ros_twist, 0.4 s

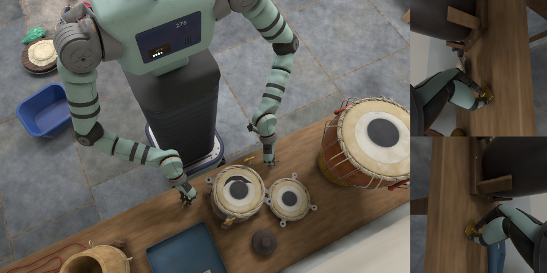R 434 -149 733, 28 -41 -87, 83 56 0, 2, tips 12 29 105, 13 50 106, 6 37 56. L 440 242 733, 29 40 -87, -81 58 0, 3, tips 13 -28 104, 13 -49 105, 6 -37 56. Base. Camera 613 -148 1851, -33 15 -93, 44 90 0

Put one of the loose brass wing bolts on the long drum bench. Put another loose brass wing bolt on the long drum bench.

right_twist: {linear: {x: 0.002, y: 0.001, z: -0.001}, angular: {x: 0.00, y: 0.00, z: 0.00}}
right_gripper: {position: 0.007}
right_thumb: {thumb_x: -0.001, thumb_y: -0.013, thumb_z: 0.002}
right_index: {index_x: 0.000, index_y: 0.014, index_z: 0.001}
right_middle: {middle_x: 0.000, middle_y: 0.000, middle_z: 0.000}
left_twist: {linear: {x: 0.000, y: 0.000, z: 0.000}, angular: {x: 0.00, y: 0.00, z: 0.00}}
left_gripper: {position: 0.007}
left_thumb: {thumb_x: 0.000, thumb_y: 0.013, thumb_z: 0.001}
left_index: {index_x: -0.001, index_y: -0.011, index_z: 0.001}
left_middle: {middle_x: 0.000, middle_y: 0.000, middle_z: 0.000}
cmd_vel: {linear: {x: 0.000, y: 0.000}, angular: {z: 0.000}}
